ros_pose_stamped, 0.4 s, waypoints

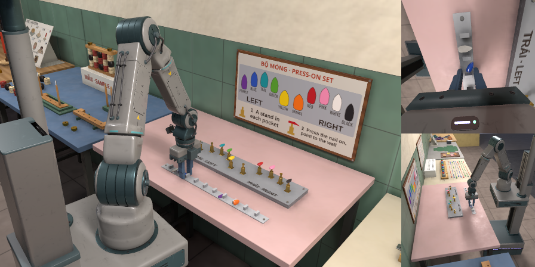R 404 200 837, 0 -1 -100, 99 13 0, 26. Base. Camera -279 -731 1581, 56 69 -45, 78 -63 1
pose: {position: {x: 0.4036, y: 0.1999, z: 0.8368}, orientation: {x: 0.660, y: 0.751, z: -0.002, w: 0.002}}
gripper: {position: 0.0257}
base: {forward: 0.0000, left: 0.0000, turn_left: 0.000}

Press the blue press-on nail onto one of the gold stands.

pose: {position: {x: 0.4036, y: 0.2001, z: 0.8371}, orientation: {x: 0.660, y: 0.751, z: -0.001, w: 0.002}}
gripper: {position: 0.0197}
base: {forward: 0.0001, left: 0.0000, turn_left: 0.000}
